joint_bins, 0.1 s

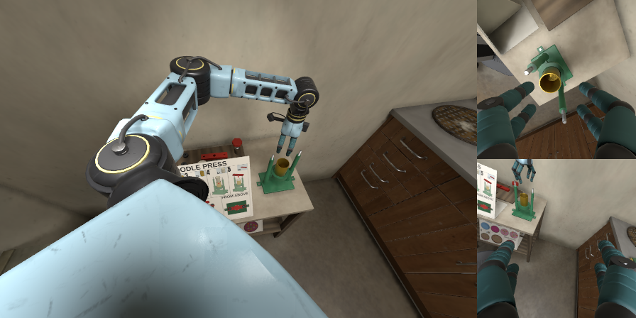R joints 0 60 29 110 -73 85 -153, 456 -336 453, 45 68 -57, 89 -33 31, 112, tips 19 -66 131, 19 66 131, -19 66 131, -19 -66 131. L joints 88 50 -97 93 -92 81 70, 511 239 272, 1 0 -100, 89 45 1, 60, tips 19 38 131, 19 -38 131, -19 -38 131, -19 39 131. Torso joints 858. Base. Head 49 54. Camera 101 53 748, 38 44 -81, 75 -66 0

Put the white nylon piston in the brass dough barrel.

128 128 128 128 128 128 128 255 128 128 128 128 128 128 128 128 128 128 128 128 126 137 128 127 127 126 118 138 128 128 128 128 128 128 128 128 128 128 128 128 128 128 128 128 128 128
